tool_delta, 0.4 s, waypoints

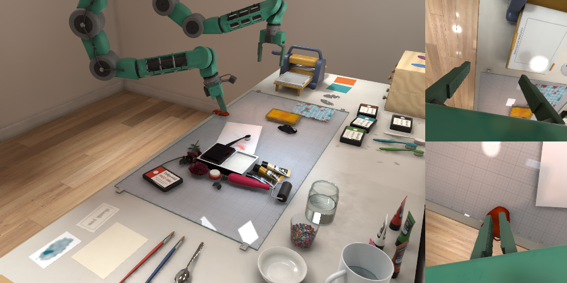R 61 614 1341, 36 93 3, 4 1 -100, 13. L 282 491 1650, 0 100 -1, 81 -1 -59, 104. Base. Camera 624, 1 49 87, 100 -2 0

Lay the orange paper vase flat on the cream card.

R490492494492489529527 L500500500
